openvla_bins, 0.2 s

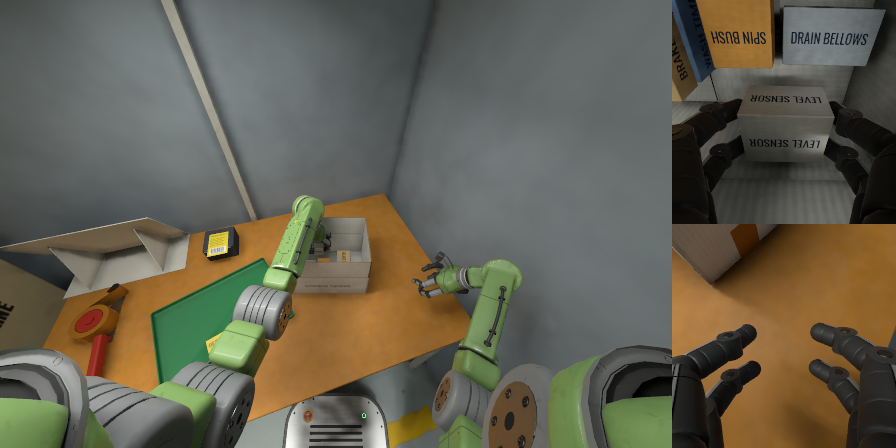R 299 189 767, -41 25 88, 71 -53 48, 45, tips 19 -30 146, 18 31 147, -18 31 147, -18 -30 147. L -82 82 886, 0 49 87, -100 0 0, 64, tips 18 41 146, 18 -39 146, -18 -39 146, -18 40 146. Base. Head 0 48. Camera 813, 0 -67 -74

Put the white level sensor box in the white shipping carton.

128 128 128 128 128 128 91 128 128 128 128 128 128 128 128 128 128 128 128 128 145 147 128 128 128 98 128 128 128 128 128 128 128 128 128 128 128 128 128 128 128 128 128
